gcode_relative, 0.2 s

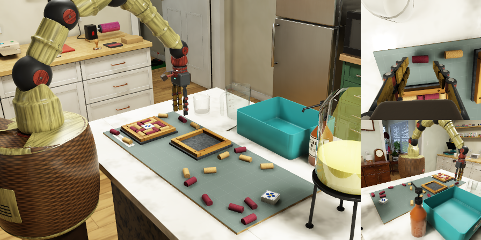R 684 -164 73, -1 0 -100, -47 -88 1, 56. Base. Camera -879 -1191 832, 76 51 -40, 54 -84 -5

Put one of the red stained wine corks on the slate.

G91 G1 X1.6 Y0.3 Z-3.6 A0.0 B0.0 C-0.2 S56.5
